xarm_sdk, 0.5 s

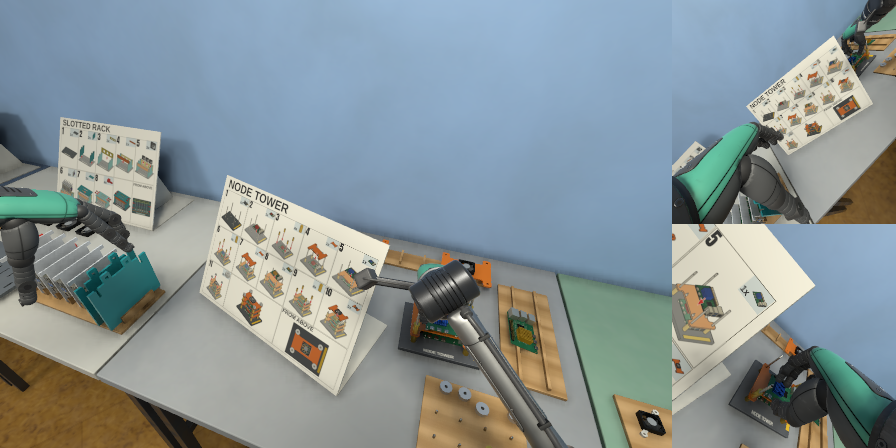R 500 -122 133, 9 -9 -99, 97 -21 11, 23, tips 15 28 125, 24 65 125, 7 66 126, -10 40 66, -22 39 59. L 383 372 313, 0 0 -100, -88 48 0, 96, tips 15 12 123, 21 -106 124, 4 -106 125, -13 -107 122, -28 -104 102. Base. Head 5 34. Camera 107 8 610, 80 7 -60, 9 -100 0
right.set_servo_cartesian([500.1, -122.0, 133.3, 173.8, 4.0, 77.6])
right.set_gripper_position(200)
right.move_thumb(14.6, 28.2, 124.5)
right.move_index(23.8, 65.4, 125.4)
right.move_middle(6.5, 66.1, 125.6)
right.move_ring(-9.9, 40.3, 65.9)
right.move_little(-21.6, 39.4, 59.1)
left.set_servo_cartesian([383.3, 372.2, 313.0, 179.9, 0.0, -118.4])
left.set_gripper_position(850)
left.move_thumb(15.1, 12.0, 123.1)
left.move_index(21.1, -105.7, 124.2)
left.move_middle(4.0, -106.2, 125.3)
left.move_ring(-12.5, -106.9, 121.5)
left.move_little(-28.1, -104.4, 102.2)
base.move(0.0, 0.0, 0.0)
head.move(4.9, 34.1)

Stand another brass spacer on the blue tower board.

right.set_servo_cartesian([398.5, -168.0, 114.6, 174.6, 2.4, 65.8])
right.set_gripper_position(198)
right.move_thumb(14.7, 28.9, 124.6)
right.move_index(23.8, 65.4, 125.3)
right.move_little(-21.9, 39.5, 58.9)
left.set_servo_cartesian([383.1, 371.9, 313.4, 179.9, 0.0, -118.4])
base.move(-0.1, 0.0, 0.0)
